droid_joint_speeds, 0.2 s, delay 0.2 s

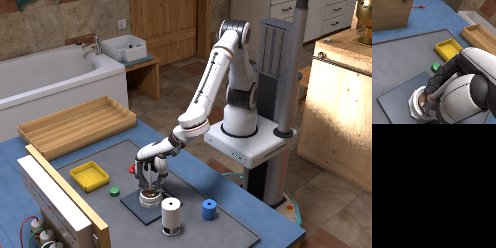R joints -26 21 99 -63 70 95, 659 146 82, 12 7 -99, 47 -88 0, 15, tips 21 48 177, 34 83 179, 9 85 178, -14 57 94, -31 56 84. Torso joints 373. Base. Camera 1261 1040 972, -55 -66 -51, -76 65 0

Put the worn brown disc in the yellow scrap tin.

[0.00, -0.13, -0.14, 0.02, 0.24, -0.29, 1.00, 0.000, 0.010, -0.003, 0.000, 0.000, 0.000, 0.000, -0.007, 0.000, 0.000, 0.000, -0.012, 0.003, 0.005, -0.012, 0.000, 0.000, 0.000, 0.00]
